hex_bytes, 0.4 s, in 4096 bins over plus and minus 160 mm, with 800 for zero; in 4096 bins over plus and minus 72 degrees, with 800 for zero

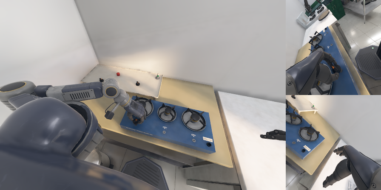R 466 385 55, 0 100 0, 14 0 99, 96, tips 15 -12 123, 21 106 124, 4 106 125, -13 107 122, -28 104 102. L -39 496 233, -8 100 -2, -98 -8 19, 25, tips 15 -26 124, 24 -67 125, 6 -64 124, -10 -43 56, -22 -42 51. Base. Head 28 50. Camera 610, 0 77 64, 100 0 0

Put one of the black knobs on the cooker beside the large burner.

8008008008008008000008008008008008008008008008008008008008008008007F07E99057B38127FFE6C800800800800800800800800800800800800800800800800800800800800
